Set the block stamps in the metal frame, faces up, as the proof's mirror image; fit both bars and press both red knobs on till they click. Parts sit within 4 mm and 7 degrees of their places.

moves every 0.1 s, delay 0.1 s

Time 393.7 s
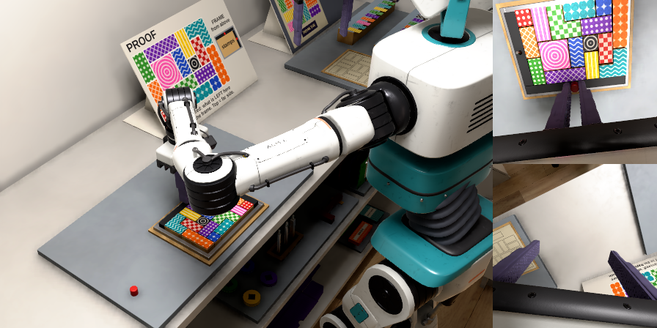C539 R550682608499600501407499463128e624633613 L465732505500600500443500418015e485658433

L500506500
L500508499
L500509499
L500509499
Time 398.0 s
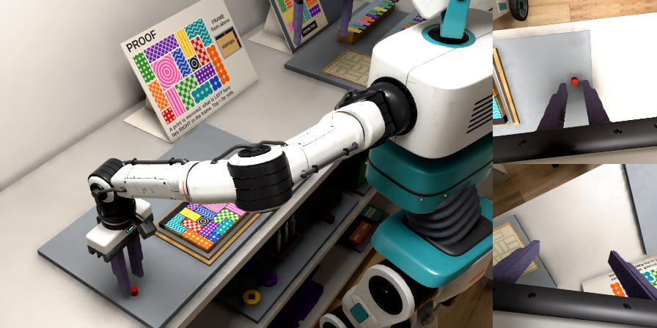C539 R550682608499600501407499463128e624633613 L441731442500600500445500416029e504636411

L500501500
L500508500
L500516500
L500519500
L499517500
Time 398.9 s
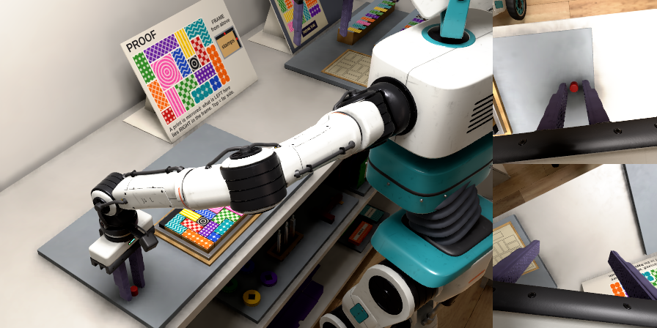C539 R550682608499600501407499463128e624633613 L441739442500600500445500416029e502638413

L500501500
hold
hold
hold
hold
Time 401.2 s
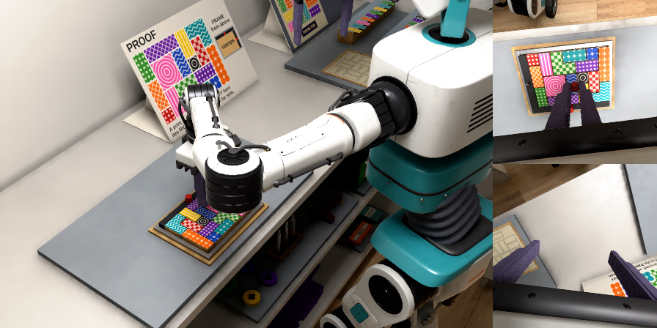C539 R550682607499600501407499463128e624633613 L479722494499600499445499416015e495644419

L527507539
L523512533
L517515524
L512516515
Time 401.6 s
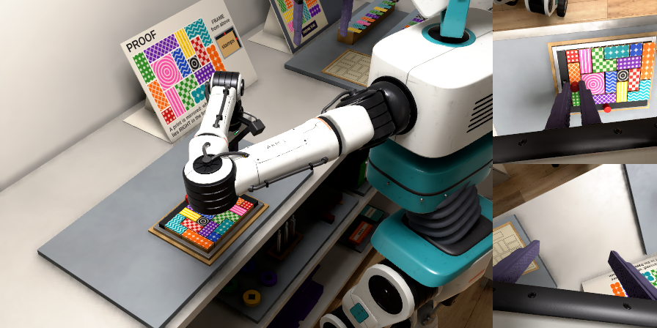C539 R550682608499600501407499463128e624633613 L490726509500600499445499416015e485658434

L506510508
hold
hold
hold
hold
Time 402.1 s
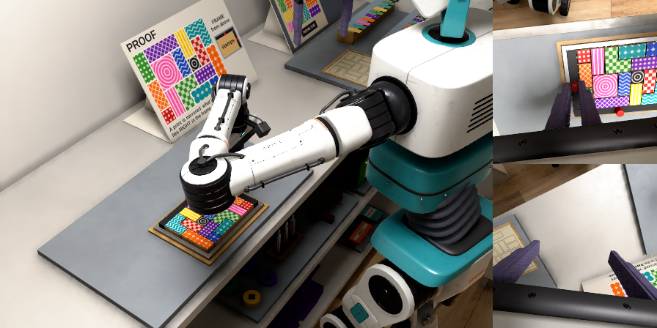C539 R550682607499600501407499463128e624633613 L493729512500600500445499416015e483663438

L500502500
L500503499
L500504500
L500505500
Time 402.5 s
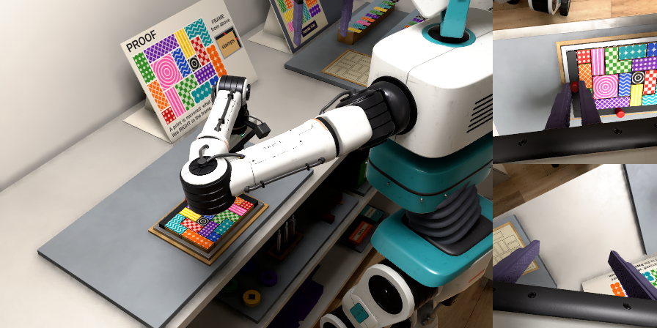C539 R550682608499600501407499463128e624633613 L493730512500600500445499416015e483663438

L500506500
L500505500
L500503500
hold
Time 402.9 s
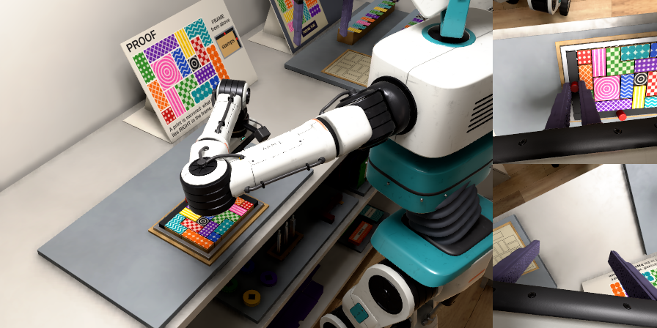C539 R550682607499600501407499463128e624633613 L493732512500600500445499416015e483663438

hold
L500504500
L500507500
L500508500
L500509500500500499500
hold
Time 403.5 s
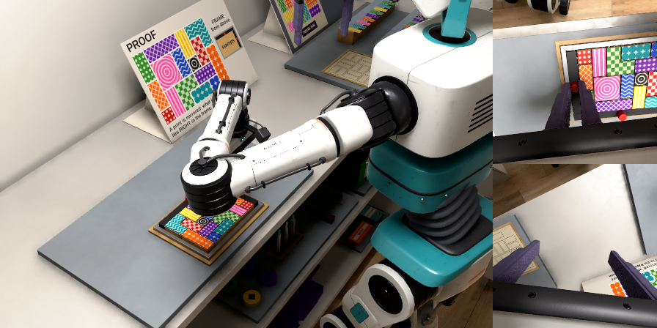C539 R551682607499600501407499463128e624633613 L493733512499600500445499416015e483663438

L500508499
hold
hold
L500502499
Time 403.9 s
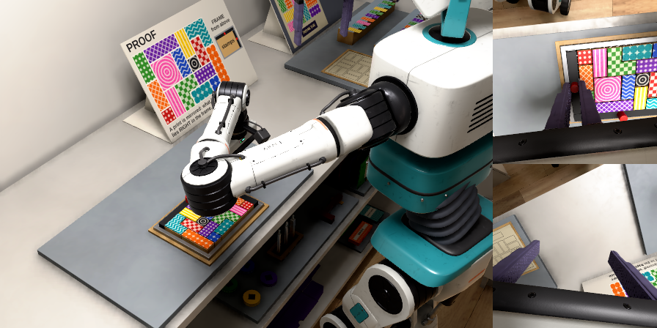C539 R551682607499600501407499463128e624633613 L493734512500600500445500416015e484663438

L500499499
L500498499
hold
hold
hold
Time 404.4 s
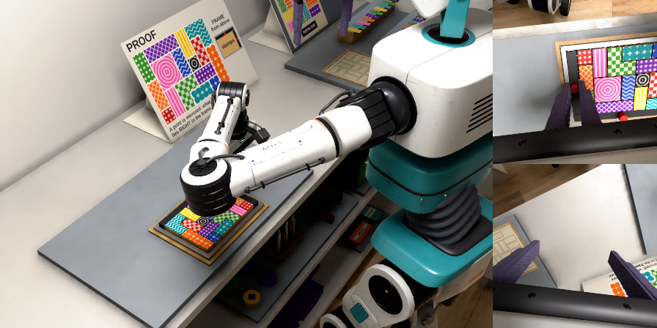C539 R550682608499600501407499463128e624633613 L493734512500600500445500416015e484663438

L500499500
L499500500500500500511
hold
hold
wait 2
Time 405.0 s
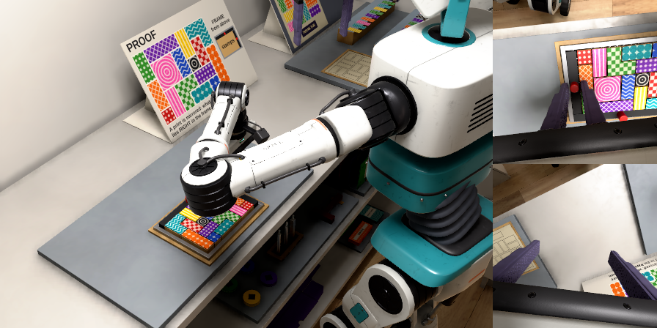C539 R550682607499600501407499463128e624633613 L492734512500600500445500416026e484663438

L501501500
hold
hold
hold
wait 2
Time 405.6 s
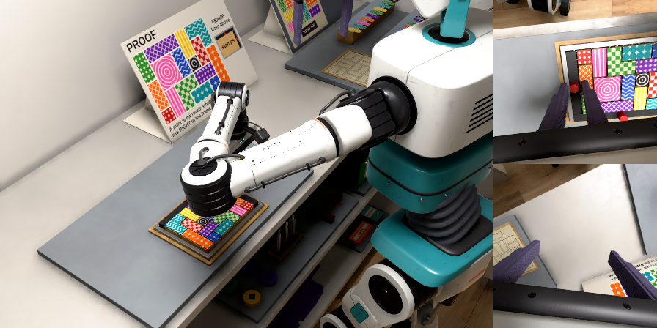C539 R550682607499600501407499463128e624633613 L493734512500600500445500416026e484663438

hold
hold
L501491500
L501481500500500500540
L500474500500500500540
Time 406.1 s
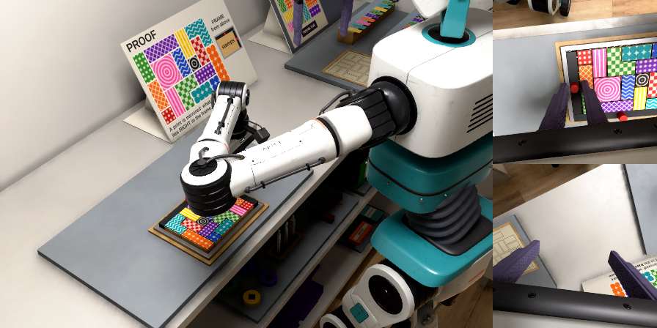C539 R550682608499600501407499463128e624633613 L493732512500600500445500416026e483663438

L499470499500500500540e499491499
L496465494500500500540e500485497
L493462488500500500540e503484492
L488464480500500500540
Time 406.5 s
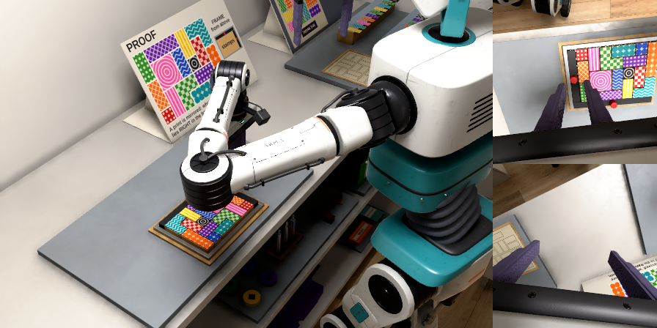C539 R550682608499600501407499463128e624633613 L492719511500600500445500416044e483658437

L484469474500500500540
L484474472499499500540
L485478474499500499540
L487483479499500499540
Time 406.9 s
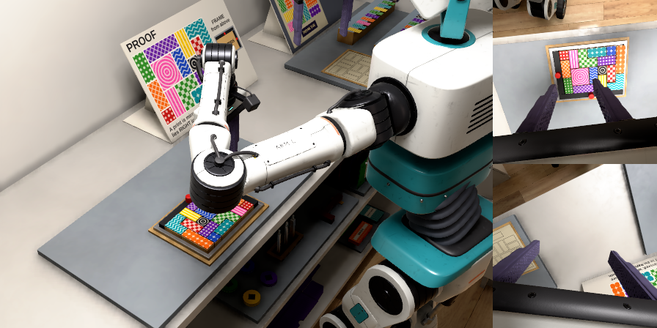C539 R550682607499600501407499463128e624633613 L486704501500600500445500416073e488651427

L490488484500500500533
L495494491
hold
hold
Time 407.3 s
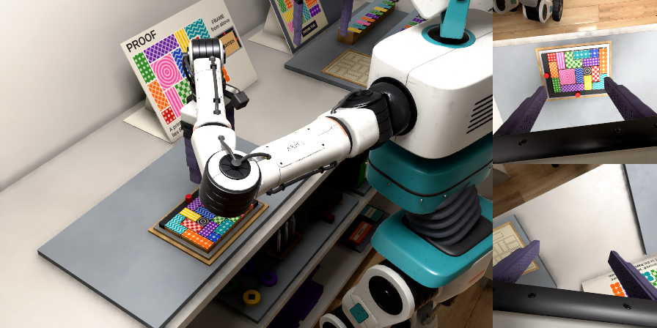C539 R550682607499600501407499463128e624633613 L482698494500600500445501416116e493647421

hold
L500500500
hold
hold
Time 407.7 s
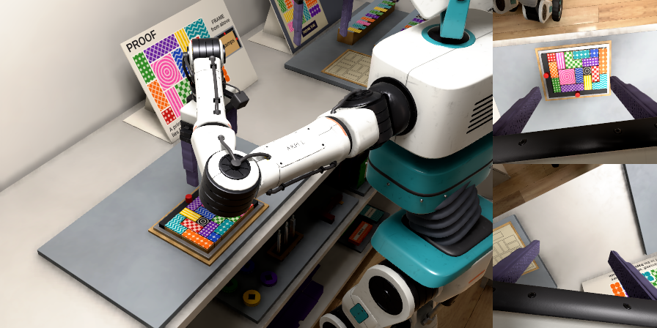C539 R550682608499600501407499463128e624633613 L481698494500600500445500416128e493647421

hold
hold
hold
hold
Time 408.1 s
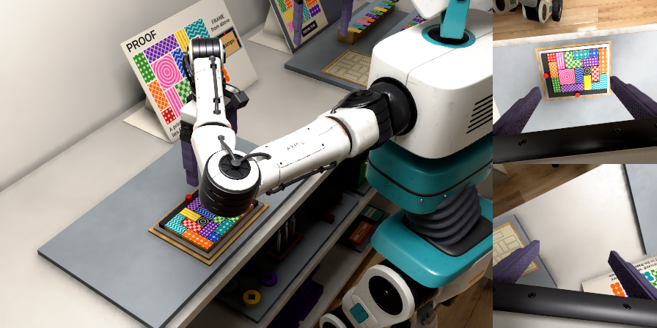C539 R550682608499600501407499463128e624633613 L481698494500600500445500416128e493647421

hold
hold
hold
hold
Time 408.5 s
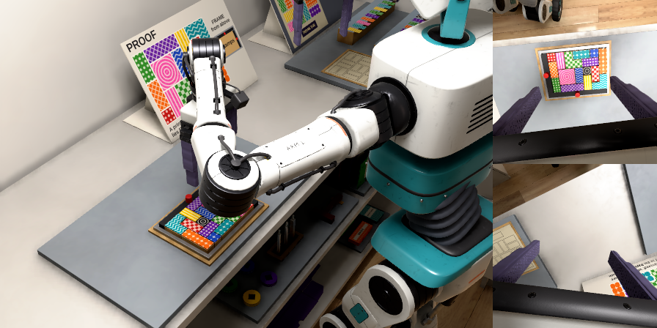C539 R550682608499600501407499463128e624633613 L481698494500600500445500416128e493647421

done
